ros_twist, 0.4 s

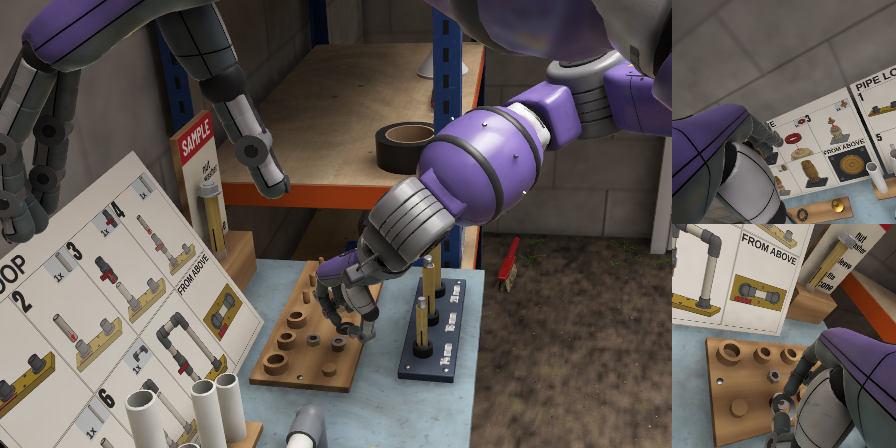R 493 -423 47, 2 -3 -100, 56 -83 3, 10, tips 18 29 107, 18 63 108, 6 44 65, -10 41 58. L 603 4 448, 0 0 -100, -100 0 0, 96, tips 15 12 123, 21 -106 124, 4 -106 125, -13 -107 122. Base. Camera 527 356 597, -4 -89 -45, -99 8 -7

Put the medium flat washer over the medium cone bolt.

right_twist: {linear: {x: -0.159, y: -0.094, z: 0.097}, angular: {x: 0.01, y: 0.01, z: 0.00}}
right_gripper: {position: 0.000}
right_thumb: {thumb_x: 0.000, thumb_y: 0.000, thumb_z: 0.000}
right_index: {index_x: 0.000, index_y: 0.000, index_z: 0.000}
right_middle: {middle_x: 0.000, middle_y: 0.000, middle_z: 0.000}
right_ring: {ring_x: 0.000, ring_y: 0.000, ring_z: 0.000}
left_twist: {linear: {x: 0.000, y: 0.000, z: 0.000}, angular: {x: 0.00, y: 0.00, z: 0.00}}
left_gripper: {position: 0.096}
left_thumb: {thumb_x: 0.000, thumb_y: 0.000, thumb_z: 0.000}
left_index: {index_x: 0.000, index_y: 0.000, index_z: 0.000}
left_middle: {middle_x: 0.000, middle_y: 0.000, middle_z: 0.000}
left_ring: {ring_x: 0.000, ring_y: 0.000, ring_z: 0.000}
cmd_vel: {linear: {x: 0.000, y: 0.000}, angular: {z: 0.000}}
